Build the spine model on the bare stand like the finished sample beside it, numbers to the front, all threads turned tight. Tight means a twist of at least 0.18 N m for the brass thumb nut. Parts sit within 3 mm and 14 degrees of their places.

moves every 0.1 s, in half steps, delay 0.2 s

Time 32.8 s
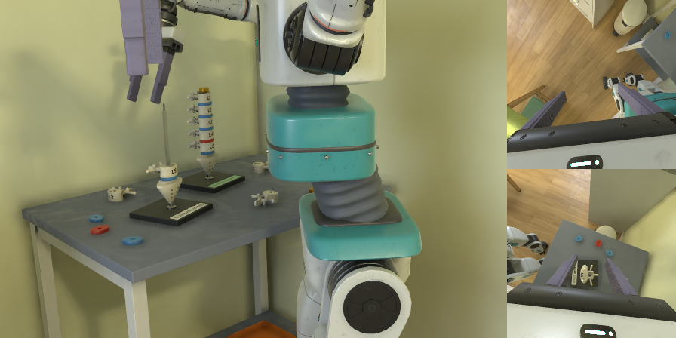C515 R429561640473591468424500565069e512516698 L464524467500600500499500600128e531474437

R477534484500572500500e466484492
R477536484498572499500e447480487
R475536486499574502500
R477542484500574500500
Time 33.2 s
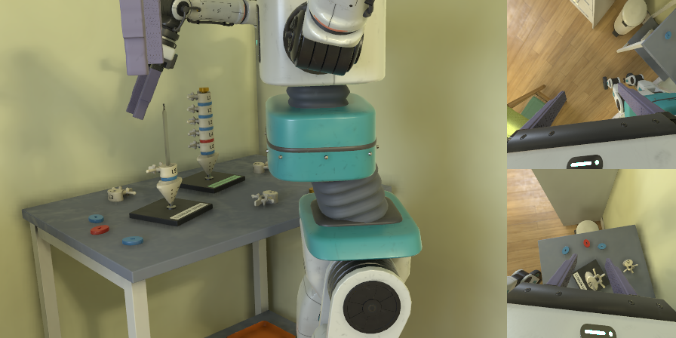C515 R424569636460591487469500595069e507515697 L464524467500600500499500600128e531474437

R477542484500574500500
R477542484500574500500
R477544484499572502500
R477544484499572502500e412502437
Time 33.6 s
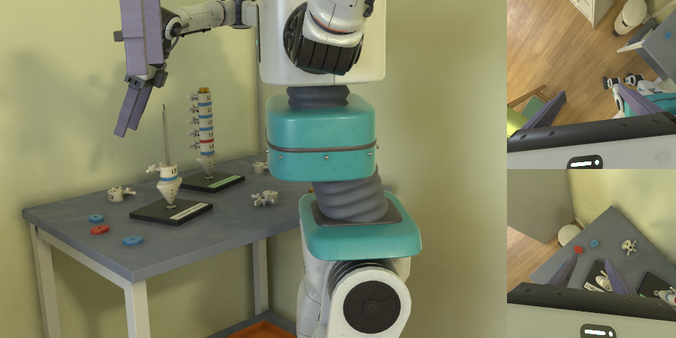C515 R419578633459591511525499597069e489511690 L464524467500600500499500600128e531474437

R477546484500572500486e417504431
R477548484500574500500e423514426
R478550486500574500500
R478550486499572502500
